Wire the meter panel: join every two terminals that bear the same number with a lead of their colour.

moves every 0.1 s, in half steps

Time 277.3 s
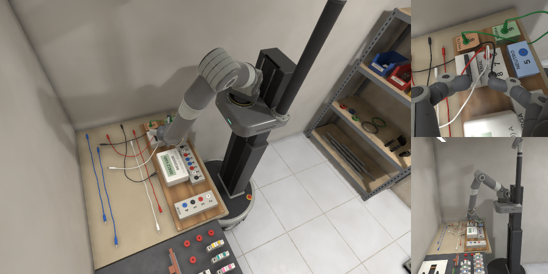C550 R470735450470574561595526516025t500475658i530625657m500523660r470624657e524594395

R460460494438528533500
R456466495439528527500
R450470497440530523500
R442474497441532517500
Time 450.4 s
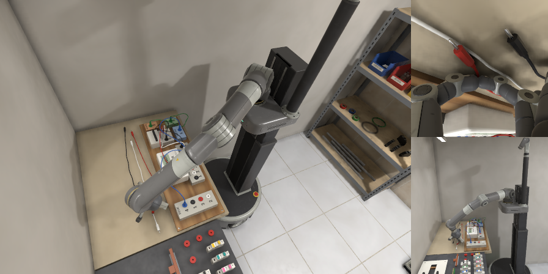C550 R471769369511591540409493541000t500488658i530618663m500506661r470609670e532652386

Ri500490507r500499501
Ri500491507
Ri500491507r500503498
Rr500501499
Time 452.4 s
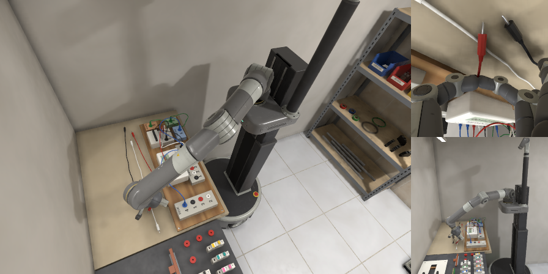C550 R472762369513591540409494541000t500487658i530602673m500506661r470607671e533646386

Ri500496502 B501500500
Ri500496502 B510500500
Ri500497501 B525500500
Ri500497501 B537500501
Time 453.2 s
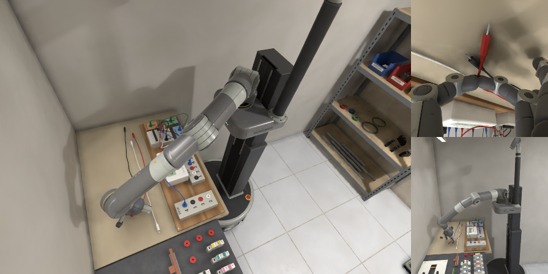C550 R454763360513591540409495541000t500487658i530595676m500506661r470608671e516646378

hold
hold
hold
hold
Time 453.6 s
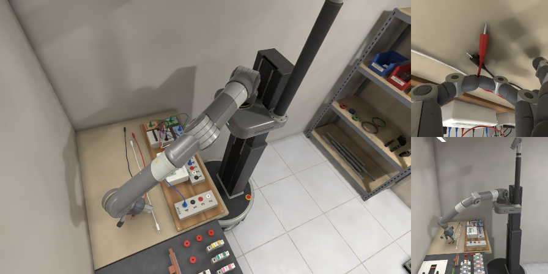C550 R455762361513591540409495541000t500487658i530595676m500506661r470608671e517646378

hold
hold
hold
R492488497500498500500t500505497i500501500m500490494r500501499
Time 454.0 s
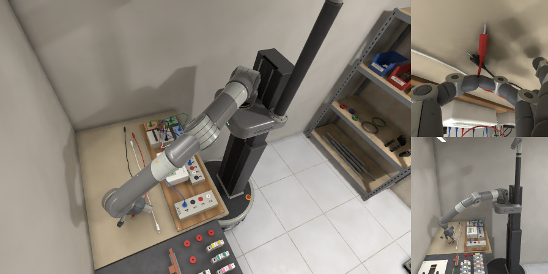C550 R455762361513591540409495541000t500487658i530595676m500506661r470608671e517646378

R483474491502492500500t500507495i500502499m500486491
R466472482502482500500t500508495i500501500m500485490
R453480478504472501500i500499500
R447488477503466505500t500509494m500484489
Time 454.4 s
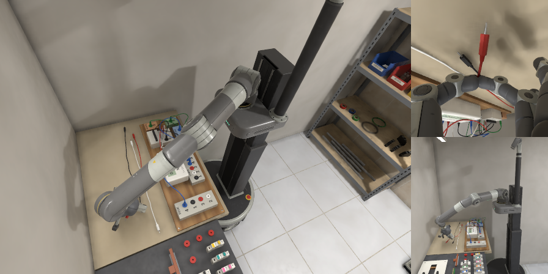C550 R446757357505590544403493525000t500488658i530596676m500506661r470604673e514649379

R451492476501468508500t500511493m500481487
R464498482499476508500t500512492m500479485r500504497
R476504488499484506500t500514491m500476483
R487506494499492504500t500516489m500474480
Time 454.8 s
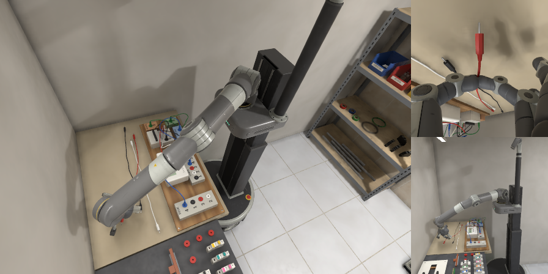C550 R439756353494590543401489510000t500488658i530595676m500505661r470603673e513653380

Rt500513492i500498501m500478484r500504497
R500498500500500502500t500510494i500495502m500483489r500503498
Rt500509495i500497501m500485490r500504497
Ri500499500r500506497
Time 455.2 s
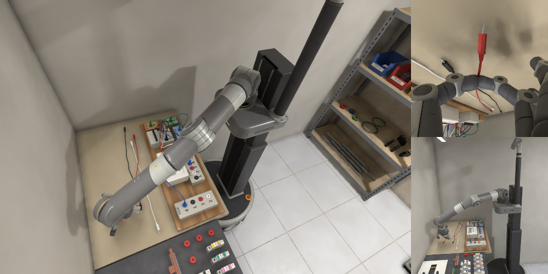C550 R439756353493590543401488509000t500487658i530592677m500505662r470601675e514653380

Ri500502500
Ri500502499
R500504502r500501499
R500516510r500498501
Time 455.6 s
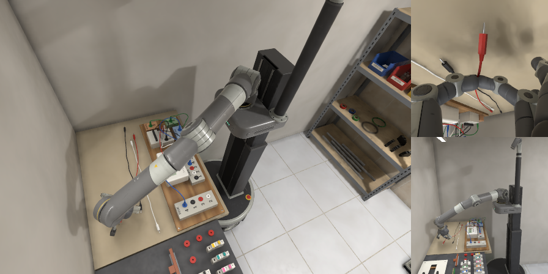C550 R439757353493590543401488509000t500487658i530593677m500505662r470606671e514653380

R501530518i500501500r500497502
R503534521r500496502
R503534521r500498501
R503534519
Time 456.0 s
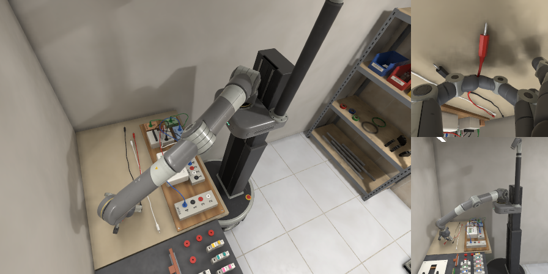C550 R439765358493590543401488509000t500487658i530594676m500505662r470602673e514655379

R501530518r500498501
R500516510
R501508506t500510494m500483489
Rt500511493m500481487r500498501
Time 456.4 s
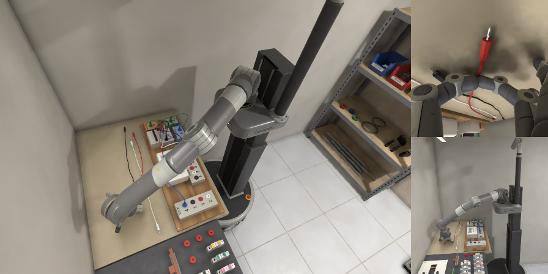C550 R439768359491590543401486508000t500487658i530596676m500505662r470600674e516656379

Rt500513491m500478484
Rt500515490m500475481
Rt500517489m500473479r500499500
Rt500516489i500499500
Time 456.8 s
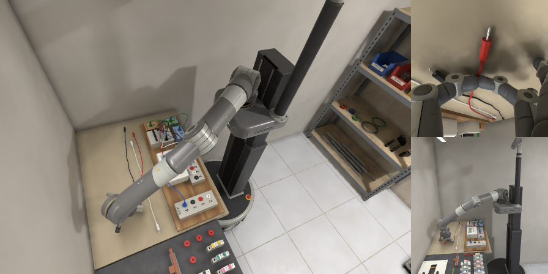C550 R439768359491590543401486508000t500488658i530596676m500505662r470599675e516656378

Rt500509493i500506497m500484487r500508496
Rt500496499i500513493m500504495r500516490
Rt500488499i500518490m500516498r500521486
Rt500486501i500523484m500518499r500518487
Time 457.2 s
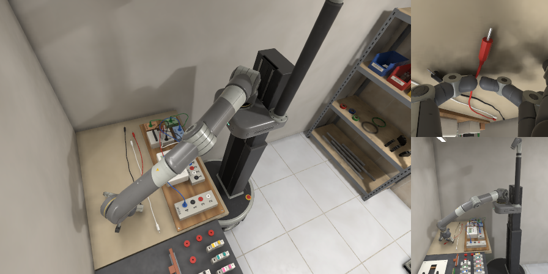C550 R439768360492590543401487508009t500482657i530611667m500514659r470617663e515657379

Rt500490501i500518487m500514502r500511491
Ri500510492m500506501
Rt500499500r500503497
Rr500504496
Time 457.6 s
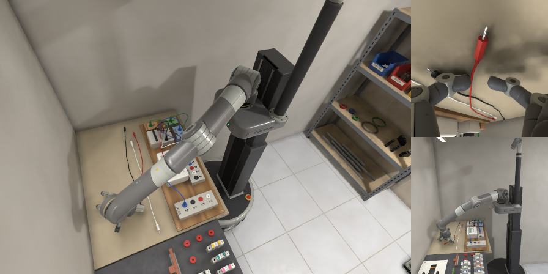C550 R439768360493590543401488509025t500475658i530625657m500523660r470622660e515657379

hold
hold
hold
hold
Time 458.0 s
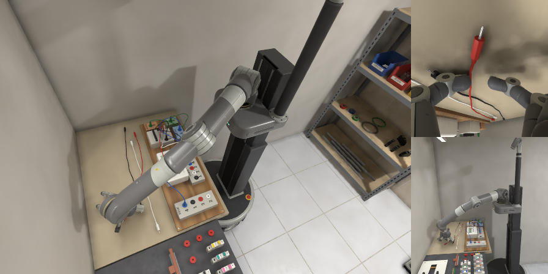C550 R439768360493590543401488509025t500475658i530625657m500523660r470622660e515657379

hold
R500496500
R500486500
R500478500
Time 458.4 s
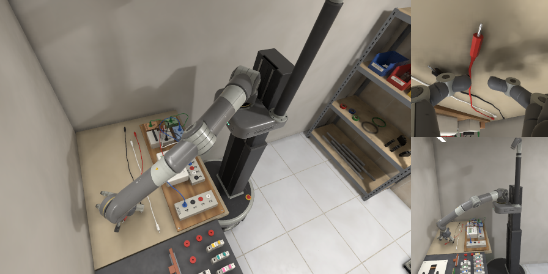C550 R439766359493590543401488509025t500475658i530625657m500523660r470622660e515656379

R500472500
R500474502
R500484500
hold
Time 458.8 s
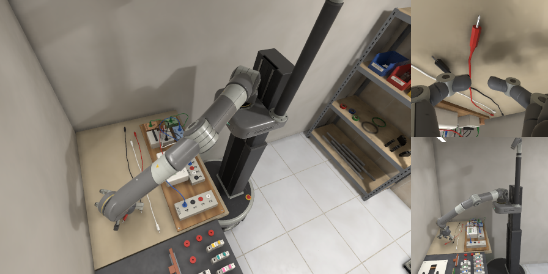C550 R439762360492590543401488509025t500475658i530625657m500523660r470622660e516652378

hold
R500496500500502500500
R500482502498506502500
R500466500495514503500
R498460498493534507500
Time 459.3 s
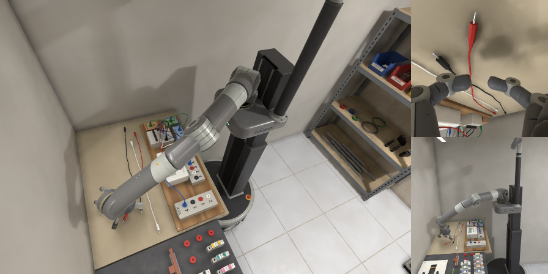C550 R439758359494591542402487514025t500475658i530625657m500523660r470622660e517648378

R498464498490554513500
R498466500488568514500
R498466498488578514500
R498468498490582515500
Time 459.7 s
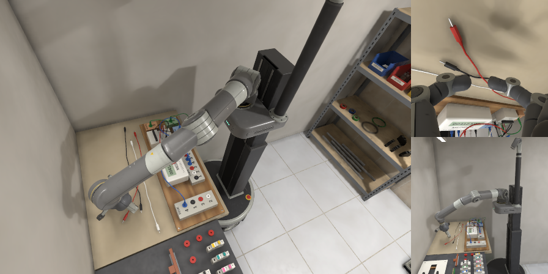C550 R439750359503594535423480561025t500475658i530625657m500523660r470622660e514642380

R499472496490584513500
R499476496492584511500
R499480496492584509500
R499482494495584507500
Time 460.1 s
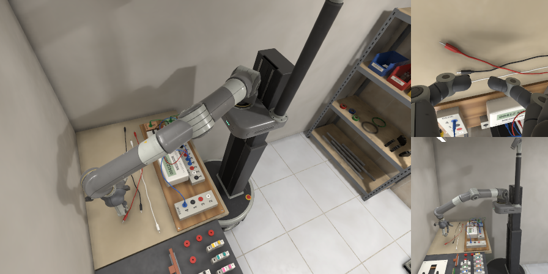C550 R439745357512596524471480594025t500475658i530625657m500523660r470622660e510637383

R499484494497586506500
R499484492497586504500
R499486492497586504500
R499490494498588502500
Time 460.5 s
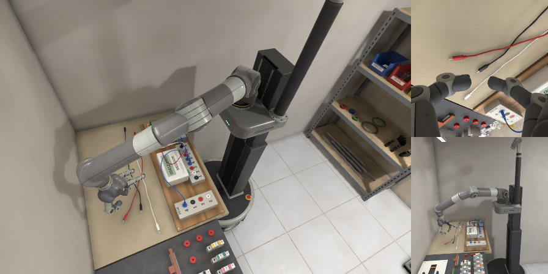C550 R439741355520598509544483588025t500475658i530625657m500523660r470622660e508632385

R501492492498586500500
R501496492498586498500
R502498490496586497500
R502500488494586497500
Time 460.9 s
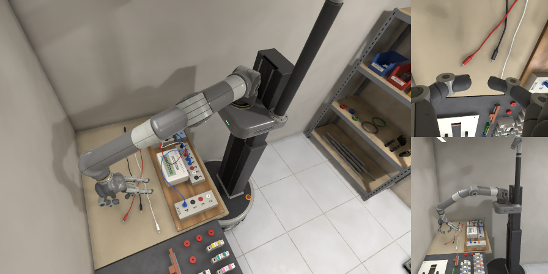C550 R439740353521598493590484541025t500475658i530625657m500523660r470622660e508627386

R502504488490586496500
R502512486486584498500
R504520486480580501500
R506534485473572506500
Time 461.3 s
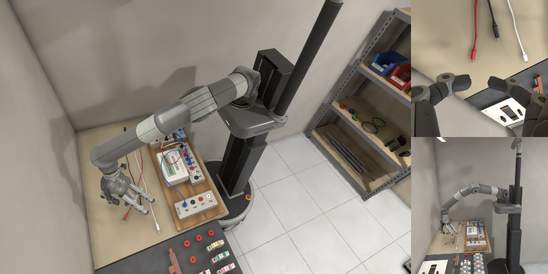C550 R440743349510595471596483479025t500475658i530625657m500523660r470622660e512620386

R506548487470562511500
R503560492475544514500
R503562496484524514500
R502554498491510509500
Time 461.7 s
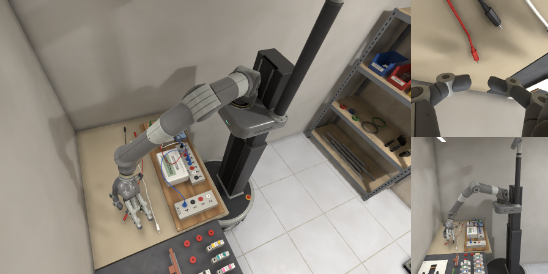C550 R440755347489588454584484449025t500475658i530625657m500523660r470622660e513620385

R500540498
R500522500
hold
hold
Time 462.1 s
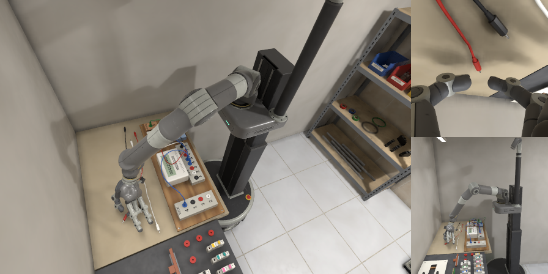C550 R440761347487587453584484448025t500475658i530625657m500523660r470622660e511624385

hold
R500514498502492500500
R498530498502486500500
R498534500500490500500
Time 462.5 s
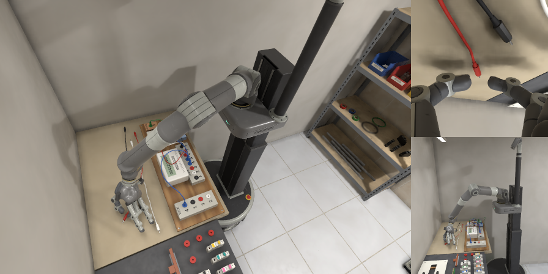C550 R440765346490588453587485454025t500475658i530625657m500523660r470622660e510627385

R498530500
R500522500
R502518500
hold
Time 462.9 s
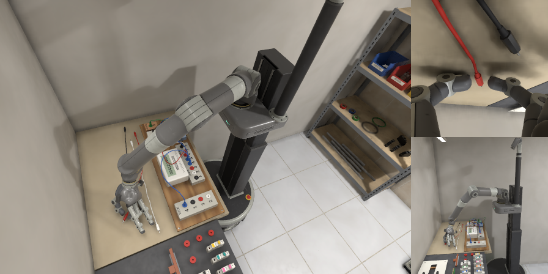C550 R440769346490587452588485454024t500476657i530625657m500523660r470622660e508631385

hold
Rt500503501m500496500r500503497
Rt500504501m500495500
Rm500495500
Rt500503501m500495500
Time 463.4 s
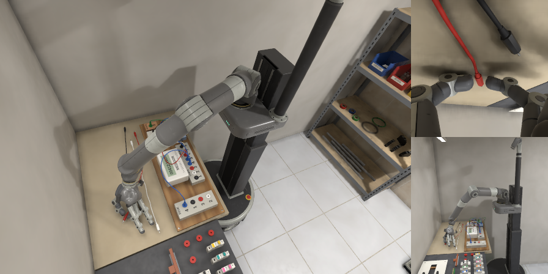C550 R440769346490587452588485454017t500479657i530625657m500519660r470621660e508632385

R502504498t500503501m500495500
Rm500495500
Rt500503500m500495500
Rt500503500m500495500
